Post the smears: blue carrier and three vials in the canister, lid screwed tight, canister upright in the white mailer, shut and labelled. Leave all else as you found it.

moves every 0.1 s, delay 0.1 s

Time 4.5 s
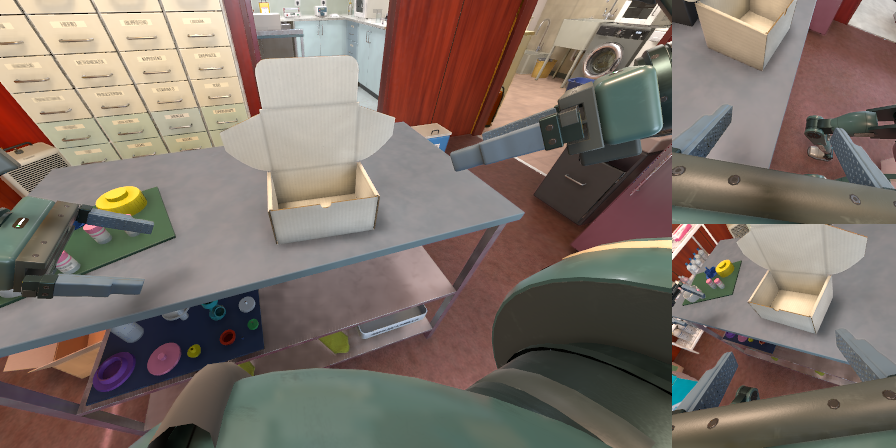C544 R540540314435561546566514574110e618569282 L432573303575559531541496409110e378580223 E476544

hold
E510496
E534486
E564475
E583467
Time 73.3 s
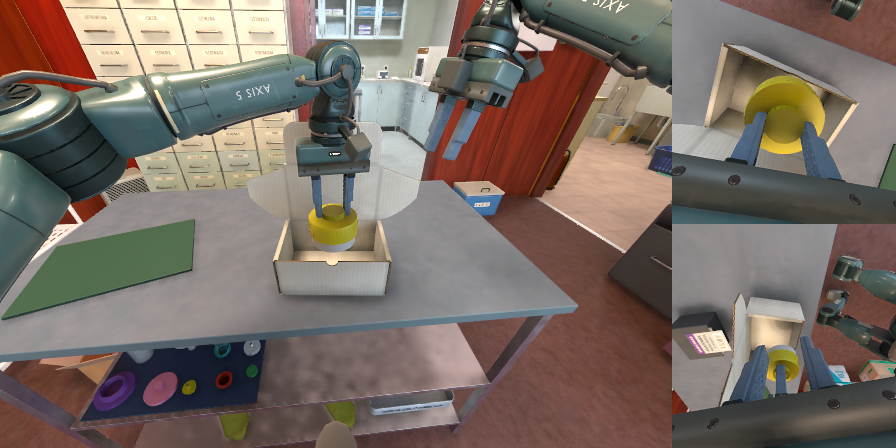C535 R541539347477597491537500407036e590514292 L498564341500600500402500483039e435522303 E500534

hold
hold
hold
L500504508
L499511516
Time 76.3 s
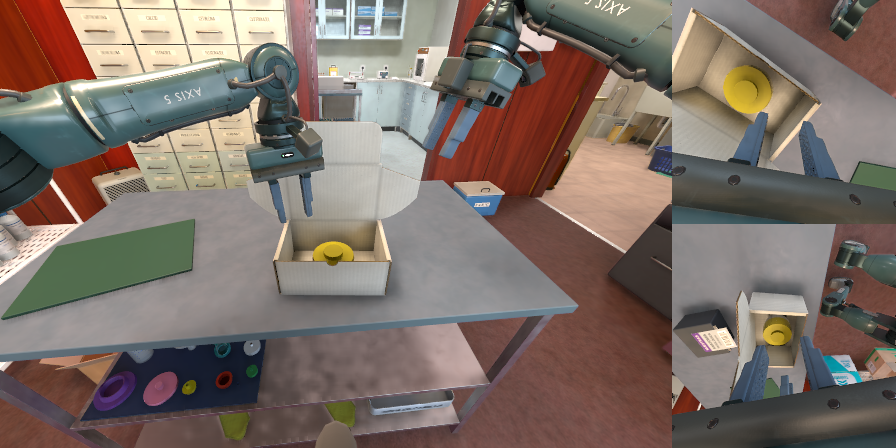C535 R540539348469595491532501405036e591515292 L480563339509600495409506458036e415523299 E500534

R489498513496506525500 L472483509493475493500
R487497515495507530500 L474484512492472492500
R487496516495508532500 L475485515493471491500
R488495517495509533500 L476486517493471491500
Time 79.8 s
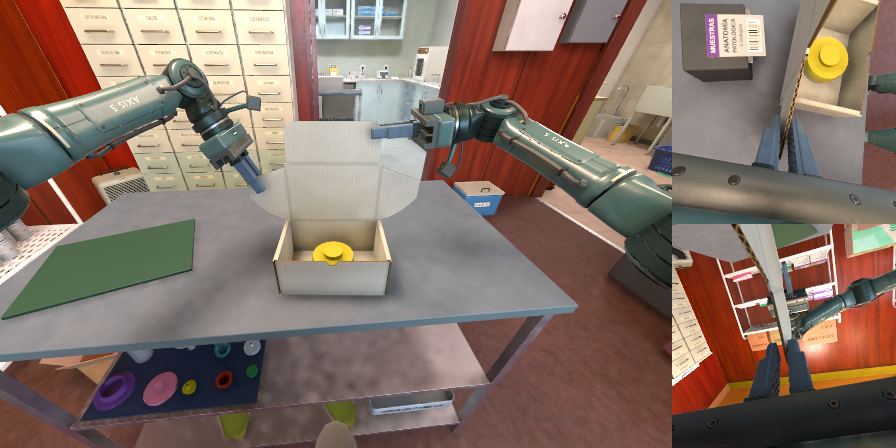C535 R514535365401510500500500400010e597547297 L461563366547588500500500400010e408531297 E500534

hold
hold
R500500500500500500497 L500500500500500500497
hold
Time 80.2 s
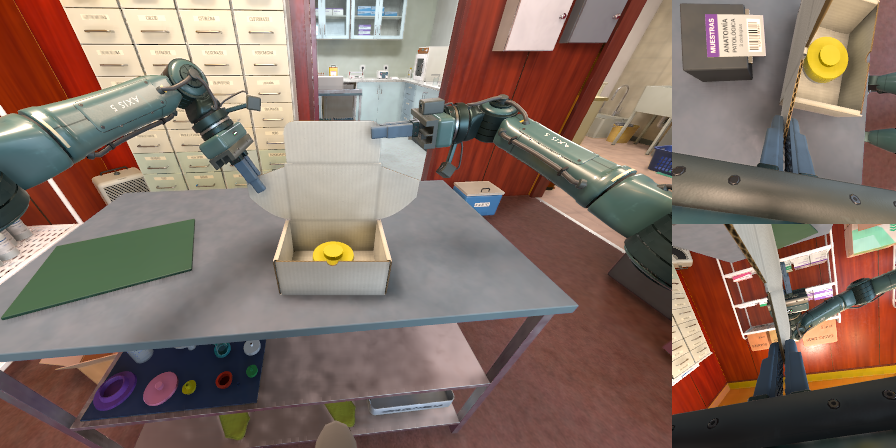C535 R514535364401510500500500400003e597547297 L461563366547588500500500400003e408531297 E500534

hold
R500500500503501500500
R500500498508502500500
R500501495514502499508 L500500500500501500508
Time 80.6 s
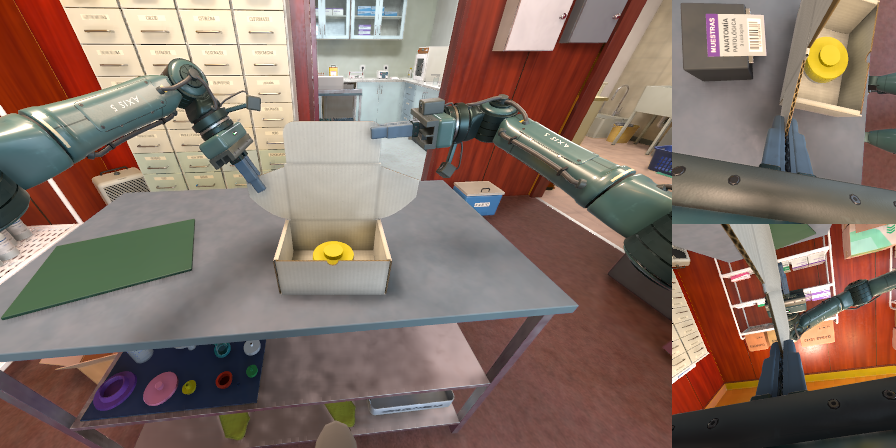C535 R514535363401510500501504400002e597548296 L461563366547588500500500400002e408531297 E500534

R500502491521502499500
R500504488527501499500
R500507486532501499508
R500510485535501498500
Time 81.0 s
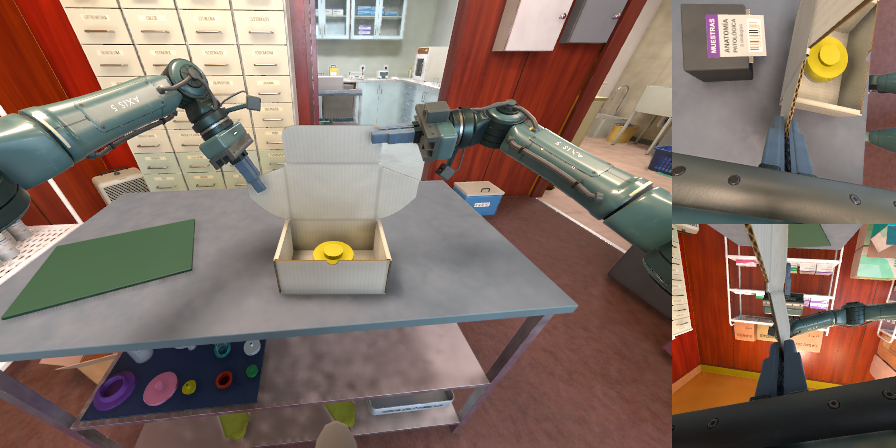C535 R514535359400509504500535406003e601551294 L461563366547588500499500400002e408531298 E500534

R500513486535501498500
R500515488535500498500
R499517490535500498500e509517489
R499518492535501499500
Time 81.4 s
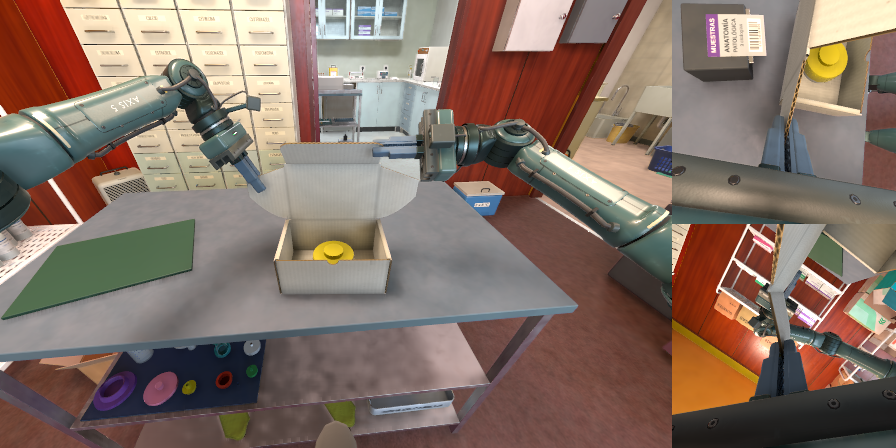C535 R514540353401506508500577436003e607558289 L460563366547588500500500400002e408531298 E500534

R499519493534501499500
R499520495534501498500
R499520497534501498500
R499519499532500499500
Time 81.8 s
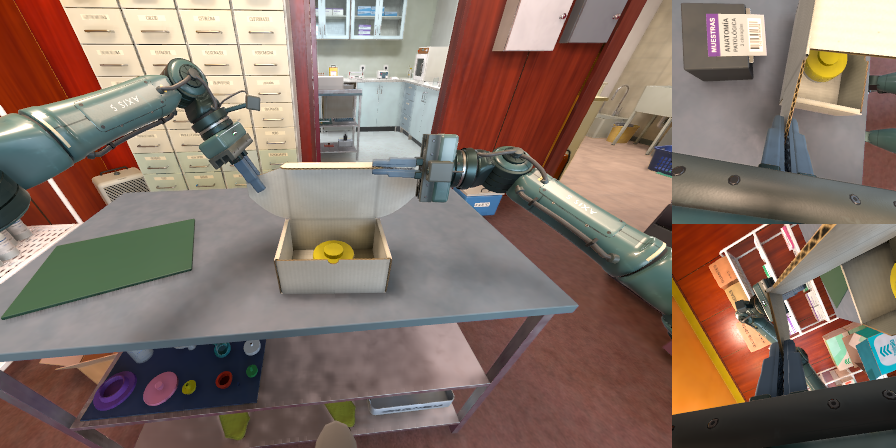C535 R514547350401502511500599483002e609567285 L460563366547588500500500400002e408531298 E500534

R498517501528500499500
R498514502522500499500
R498511502516500499500
R498507501509500499500
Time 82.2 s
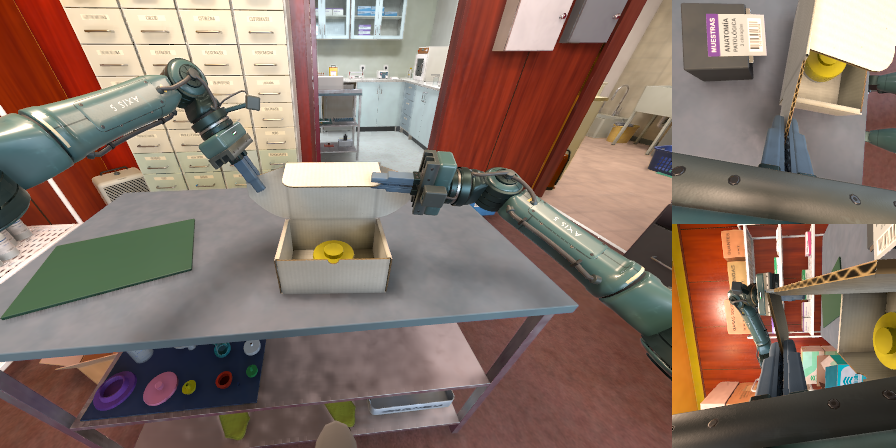C535 R514552350401497511500598522002e607575283 L460563366547588500500500400002e408531298 E500534

R498504500504500499500
hold
hold
R499501500499500499510
R499501500499500499508
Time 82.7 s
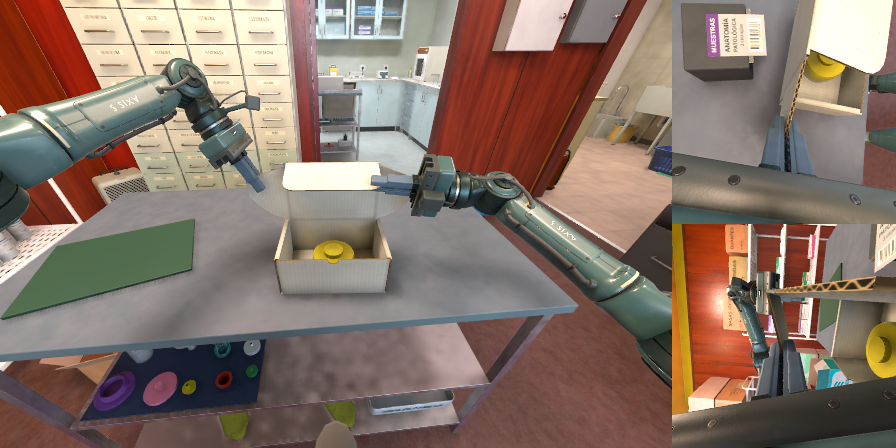C535 R514553350401497511500596528002e606577283 L460563366547588500500500400002e408531297 E500534

hold
hold
R501501500500500500503
R512502499
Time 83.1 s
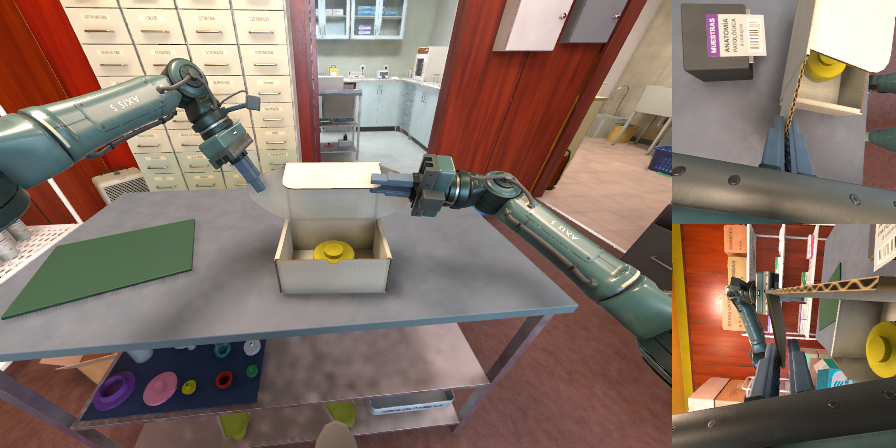C535 R514553350401497511500596528011e606577283 L460563366547588500499500400002e408531298 E500534

R524501498500499500522
R528499498503498497500
R525496499507495493500
R520491500513491488500
